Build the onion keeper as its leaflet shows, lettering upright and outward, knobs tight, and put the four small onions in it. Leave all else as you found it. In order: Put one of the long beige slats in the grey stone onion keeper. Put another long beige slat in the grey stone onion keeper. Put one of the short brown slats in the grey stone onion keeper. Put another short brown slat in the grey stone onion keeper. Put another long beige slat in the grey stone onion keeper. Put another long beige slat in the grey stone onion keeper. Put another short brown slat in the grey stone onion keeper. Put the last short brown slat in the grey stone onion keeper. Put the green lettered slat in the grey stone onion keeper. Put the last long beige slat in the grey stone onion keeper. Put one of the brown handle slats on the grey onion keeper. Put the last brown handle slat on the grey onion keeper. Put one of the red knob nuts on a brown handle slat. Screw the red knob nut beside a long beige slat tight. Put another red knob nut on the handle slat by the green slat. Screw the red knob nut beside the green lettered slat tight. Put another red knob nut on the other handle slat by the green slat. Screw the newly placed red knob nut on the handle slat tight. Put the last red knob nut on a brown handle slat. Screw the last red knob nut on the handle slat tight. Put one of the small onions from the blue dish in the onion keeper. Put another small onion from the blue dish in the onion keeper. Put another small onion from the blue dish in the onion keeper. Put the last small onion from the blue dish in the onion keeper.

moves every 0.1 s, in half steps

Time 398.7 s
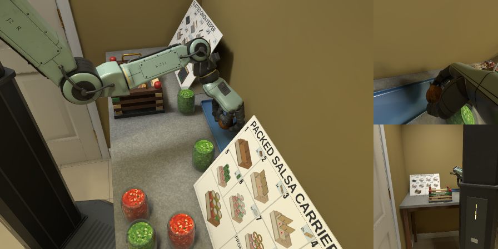C543 R535655422501600502578500438044t519525648i531586650m508588650r486551568e433602397

R440464583504486502500
R436468581502486503500
R436468581504486502500
R432470579504486502500
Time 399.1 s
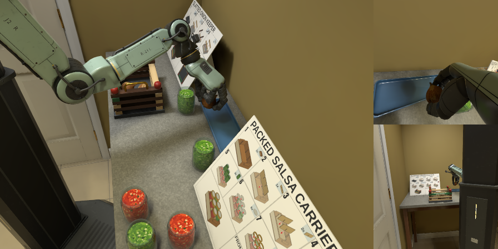C543 R521647440500600504585502447044t519525648i531586650m508588650r486551568e425604400

R428474576504484502500
R427476577504484502500
R423478575504486502500
R420482572504486502500
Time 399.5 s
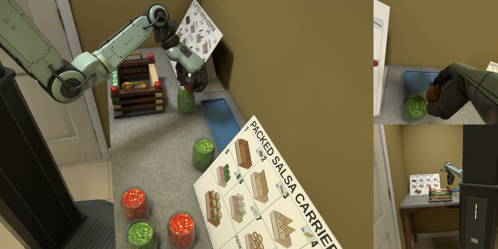C543 R505642457499600506590503457044t519525648i531586650m508588650r486551568e419605402

R420484572503486501500
R418486571503486501500
R415488568504484502500
R413492565504484502500
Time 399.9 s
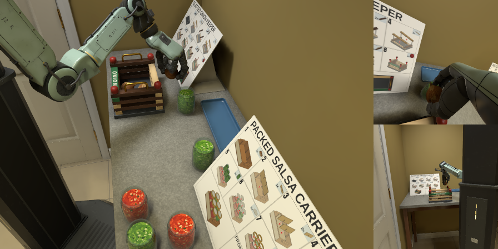C543 R486639472499600508594504467044t519525648i531586650m508588650r486551568e412606404

R411494561504486502500
R410496560504486502500
R408496561503486501500
R407500559503486501500
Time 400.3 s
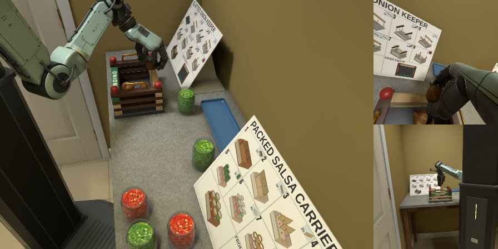C543 R466638486499600510597504477044t519525648i531586650m508588650r486551568e407606406

R408504556504486502500
R412508549504486502500
R422510542503488501500
R447512528503492501500
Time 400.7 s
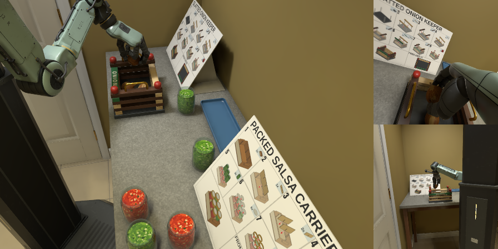C543 R448640496498599511599504486044t519524648i531586650m508587650r486551568e402606408

R472512516
R490510507
hold
hold
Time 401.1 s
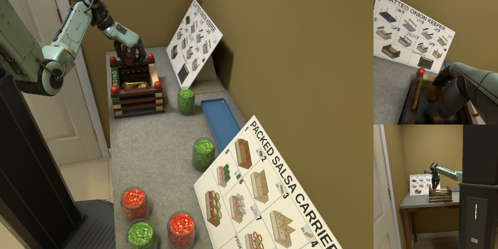C543 R446641497497599512599504487044t519524648i531586650m508587650r486551568e401606408

hold
R500514500
R500532500
R502552499
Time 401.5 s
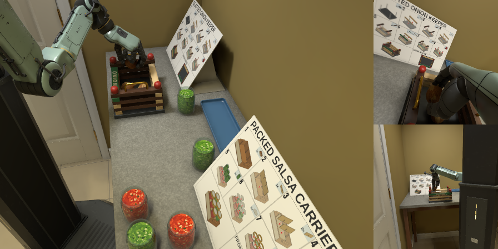C543 R446646497497599512599504487044t519524648i531586650m508587650r486551568e401606408

R502566499
R500570500t499515497
R499568498
R499556498
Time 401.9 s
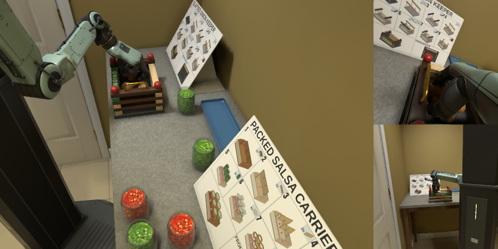C543 R446662497497599512599505487044t518524648i531586650m508588650r486551568e400607406

R500540500
R500524500
R500514500t501511498i499495499m500493498
Rt500504500i500498500m500498500
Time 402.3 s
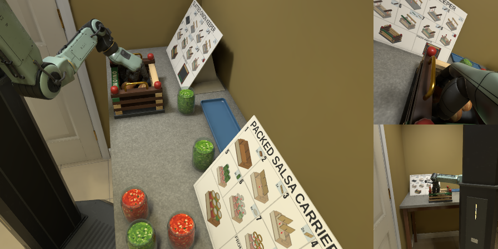C543 R446667497497599512599505487044t518524648i531586650m508588650r486551568e400607406

R500500500t500499500i500501500m500501500
hold
R500500500i500501500m500501500
Rt500499500i500501500m500501500
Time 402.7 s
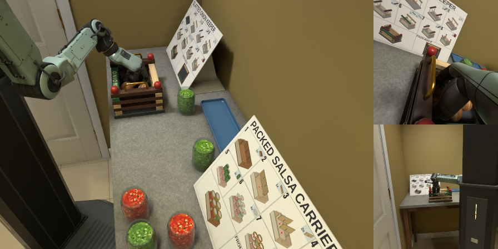C543 R446667497497599512599505487048t518522649i531588650m508589650r486551568e400607406

Rt500498500i500502500m500502500
hold
hold
Rt500501500
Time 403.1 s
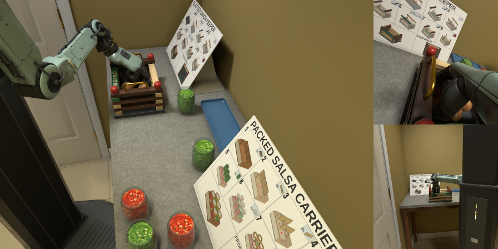C543 R446667497497599512599504487051t518521649i531590650m508591650r486551568e400607406

Rt501501500i500501500r500499504
Rr500499506
Rr500498506
R500498500
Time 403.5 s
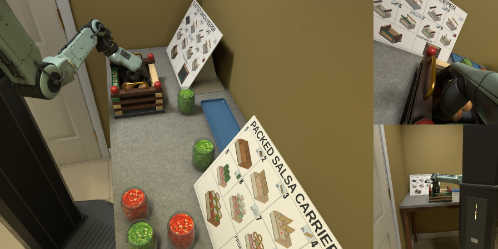C543 R446667497497599512599504487051t518521649i531590650m508591650r487549574e400607406

R500486500r500499503
R500470500t501500500r500499503
R499448498r500500504
R499428498r500500503
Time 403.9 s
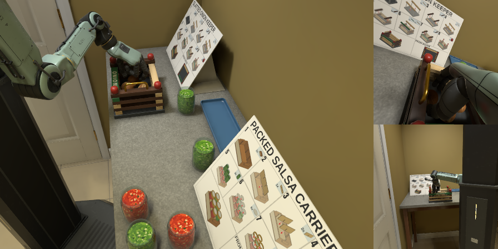C543 R446660497497599512599504487051t519521649i531590650m508591650r487548578e400607405

R502418499
R507416500497500499500
R517416501494500499500
R526414500494500499500t500499500i500502500m500501500
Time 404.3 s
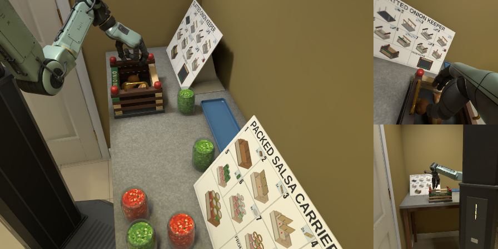C543 R448642497498599511599504487051t519521649i531590650m508591650r487549579e401606409

R534414497493500500500t500495500i500505500m500505500
R536418496493500500500t500492500i500508500m500508500
R529436497494500499500t500490500i500510500m500510500
R518458498t500489500i500511500m500510500
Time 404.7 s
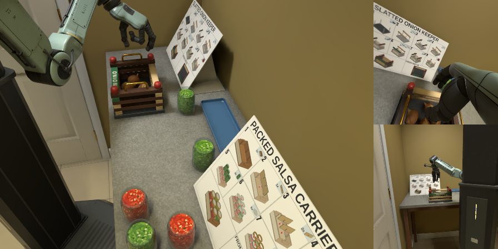C543 R455623496498600507599503487070t519512649i531601650m508601650r487549579e405603416

R509480499t500491500i500509500m500509500
Rt500494500
hold
hold
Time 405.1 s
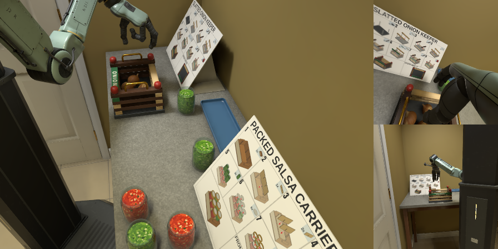C543 R456622496498600506599503487085t519504649i531608650m508608650r487549579e406602418

hold
hold
hold
hold
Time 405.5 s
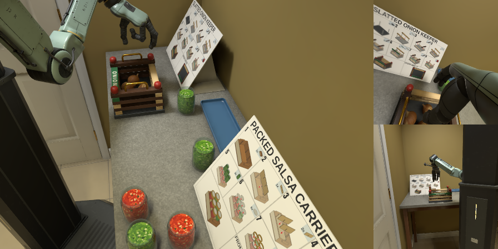C543 R456622496498600506599503487085t519504649i531608650m508608650r487549579e406602418

hold
hold
hold
hold
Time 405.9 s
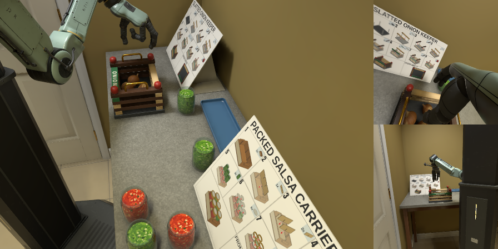C543 R456622496498600506599503487085t519504649i531608650m508608650r487549579e406602418

done
